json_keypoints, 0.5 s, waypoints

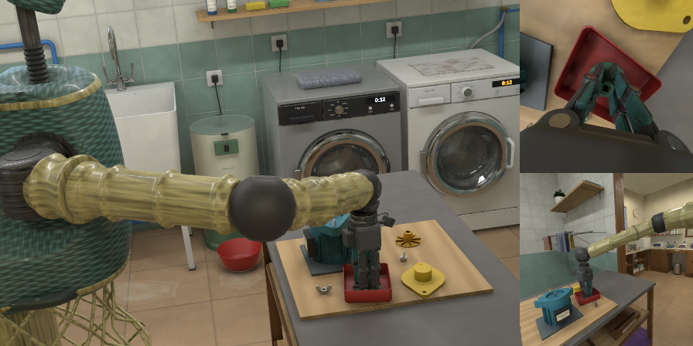R 748 -22 46, 0 0 -100, 26 -97 0, 21. Camera 630 -1586 934, -7 93 -36, 100 4 -9
{"arm": {"points": [747.8, -22.4, 166.3, 742.6, -2.0, 46.4, 753.3, -41.8, 46.2]}}

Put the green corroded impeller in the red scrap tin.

{"arm": {"points": [747.7, -22.8, 165.0, 738.1, 11.1, 45.1, 756.2, -56.4, 44.9]}}
